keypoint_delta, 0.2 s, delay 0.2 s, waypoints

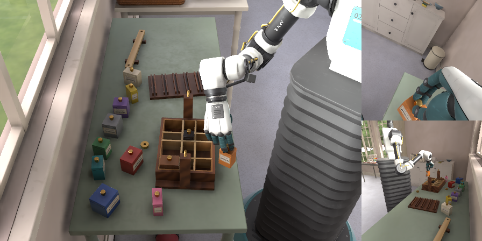R 139 868 784, 21 98 -6, -8 -4 -100, 7, tips 15 34 124, 24 56 126, 6 56 125, -10 43 58, -22 41 53. Base. Camera 1030, 0 70 71, 100 0 0

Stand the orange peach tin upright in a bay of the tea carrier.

R483500523500500476488500492t500505499i499496499m499497499r500499500l501499502 B500500500
